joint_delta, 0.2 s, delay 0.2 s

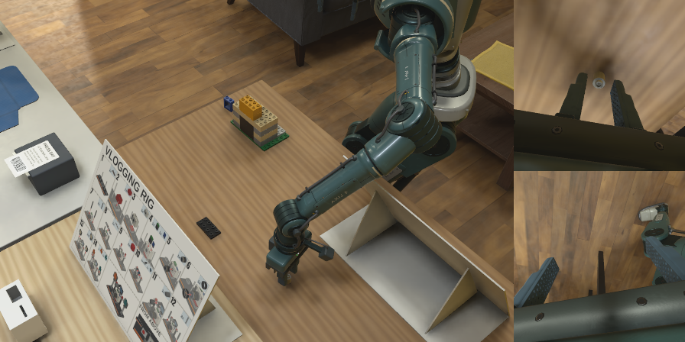R joints 55 84 -82 125 71 -70 -37, 308 -357 83, 0 -1 -100, -99 16 0, 110. L joints 88 101 -127 73 103 -53 -52, 198 684 31, 0 0 -100, 34 94 0, 31. Torso joints 391. Base. Camera 51 1377 1144, 21 -65 -73, -95 -30 0

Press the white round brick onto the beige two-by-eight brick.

L497485475487523523491500 B500500500
